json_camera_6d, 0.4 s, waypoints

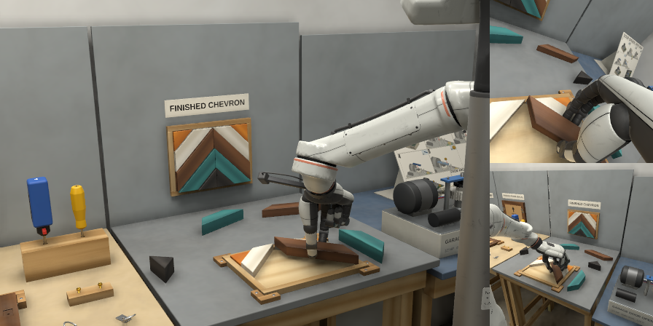R 166 190 1242, 1 94 35, 32 -33 89, 39, tips 21 35 177, 34 95 178, 9 95 178, -15 61 80, -31 59 72. Base. Camera 533, -3 -97 -24
{"arm": {"position": [0.166, 0.190, 1.242], "rotation": [-0.948, -0.100, 0.302, 0.317, -0.335, 0.887], "gripper": 0.039, "thumb": [0.021, 0.035, 0.177], "index": [0.034, 0.095, 0.178], "middle": [0.009, 0.095, 0.178], "ring": [-0.015, 0.061, 0.080], "little": [-0.031, 0.059, 0.072]}, "base": [0.000, 0.000, 0.000]}

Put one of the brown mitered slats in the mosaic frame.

{"arm": {"position": [0.167, 0.188, 1.244], "rotation": [-0.948, -0.101, 0.302, 0.318, -0.334, 0.887], "gripper": 0.050, "thumb": [0.021, 0.029, 0.177], "index": [0.034, 0.102, 0.178], "middle": [0.009, 0.102, 0.178], "ring": [-0.015, 0.060, 0.082], "little": [-0.031, 0.058, 0.074]}, "base": [0.000, 0.000, 0.000]}
